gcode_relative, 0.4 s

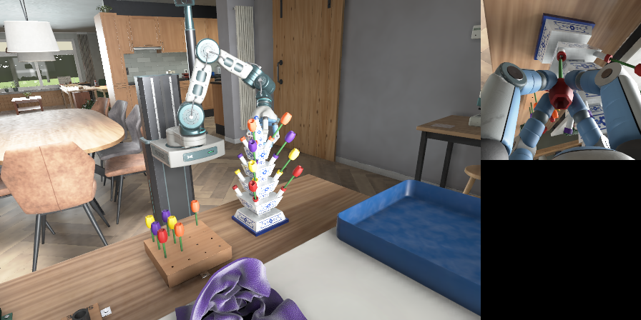R 511 143 981, 37 -38 -85, 76 -40 51, 20, tips 0 -19 157, 19 0 157, 0 20 158, -20 0 157. Base. Camera 1374 -551 1306, -78 53 -32, 58 82 -5

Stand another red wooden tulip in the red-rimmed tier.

G91 G1 X5.0 Y-3.0 Z-8.1 A0.0 B0.0 C0.0 S4.8
